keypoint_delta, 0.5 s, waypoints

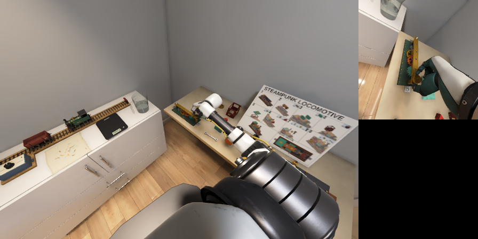R 117 604 575, 0 100 0, -41 0 91, 17, tips 13 25 124, 18 68 125, 7 45 69, -10 42 62, -22 41 56. Base. Head -34 48. Camera 677, 0 75 67, 100 0 0

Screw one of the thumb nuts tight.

R500500500493500515507500485t495518499i507482497m500500499r500500500l500500500 B500500500
